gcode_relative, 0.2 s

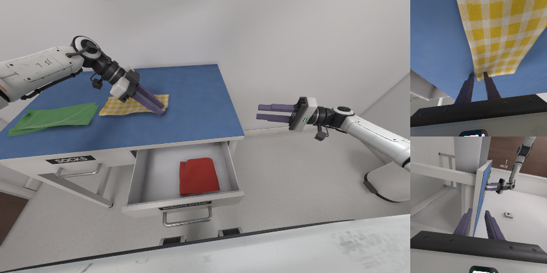R 536 -278 773, 37 92 -13, -1 14 99, 38. L 601 119 779, 0 -57 -82, 100 -1 0, 29. Base. Head -7 52. Camera 144 -9 1147, 62 -7 -78, -12 -99 0

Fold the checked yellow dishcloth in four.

T2 G91 G1 X1.2 Y-0.1 Z-0.1 A-0.1 B-0.2 C0.0 S25.5
